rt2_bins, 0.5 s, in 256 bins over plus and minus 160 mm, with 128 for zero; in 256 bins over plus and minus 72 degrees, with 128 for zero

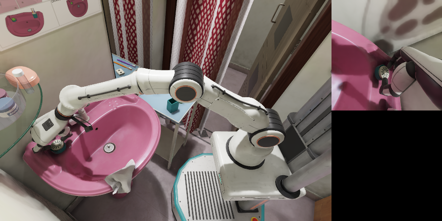R 902 -58 827, 22 -22 -95, 76 65 2, 25, tips 23 34 155, 24 97 157, 9 63 93, -14 60 83, -31 57 76. Base. Camera 478 379 1572, -8 -65 -75, -100 4 7

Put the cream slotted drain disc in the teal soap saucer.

0 128 128 126 128 128 128 236 128 128 128 128 127 127 128 128 126 128 128 128 128 129 127 128 128 128
